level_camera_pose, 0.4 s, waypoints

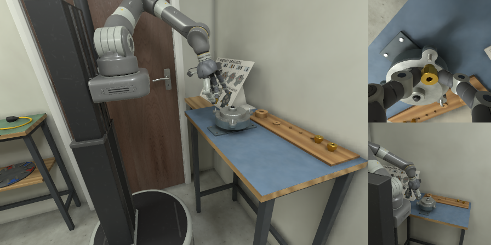R 128 248 813, 23 97 -12, 47 0 88, 21, tips 0 -24 175, 30 99 175, 0 21 178, -30 106 171. Camera 372, -3 41 91, 100 7 0
R532562453523597488547500588021t500500500i500500500m500500500r500500500

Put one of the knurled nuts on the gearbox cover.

R532563453523597488547500588007t500508498m500487496
